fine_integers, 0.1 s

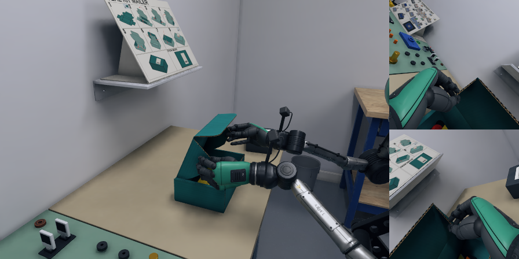R 564 -104 160, 88 44 -15, 45 -89 1, 3, tips 15 40 125, 22 59 126, 3 58 127, -12 53 121, -28 51 109. L 563 111 160, 87 -48 -14, -49 -87 -4, 2, tips 15 -40 124, 20 -56 127, 3 -57 127, -12 -52 121, -28 -49 110. Base. Camera 301 741 521, 39 -84 -37, -90 -43 1
56397,-10404,16029,-21187,-5181,-18314,334,1533,4036,12474,2196,5925,12596,336,5815,12690,-1216,5262,12062,-2759,5134,10946,56298,11146,16022,20839,-5789,18315,171,1497,-3950,12380,2034,-5593,12671,333,-5650,12660,-1184,-5212,12082,-2773,-4856,10969,0,0,0

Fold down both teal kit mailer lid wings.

55202,-9949,13441,-19999,-5891,-18099,0,1828,6825,11219,2009,4061,11902,437,4414,11991,-1216,5173,12064,-2753,5093,10944,55140,10533,13171,19794,-6415,18065,0,1741,-6458,11203,1948,-3504,11803,434,-4529,12155,-1174,-5024,11995,-2753,-4931,10965,9,6,0
